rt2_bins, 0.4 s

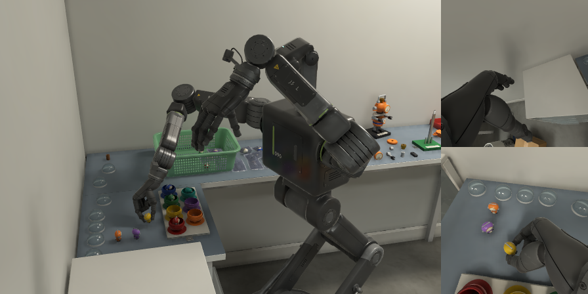R 487 -260 34, 5 53 -84, 83 -50 -26, 5, tips 15 33 124, 16 62 126, 6 44 67, -10 41 59, -22 40 53. L 484 198 517, 0 0 -100, -100 0 0, 96, tips 15 12 123, 21 -106 124, 4 -106 125, -13 -107 122, -28 -104 102. Base. Camera 1013 1034 952, -49 -76 -42, -84 54 0

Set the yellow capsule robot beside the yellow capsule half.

0 131 123 126 154 94 151 255 128 128 128 128 128 128 128 128 128 128 128 128 128 128 128 128 128 128 128 128 128 0 128 128 128 128 128 128 128 128 128 128 128 128 128 128 128 128 128 128
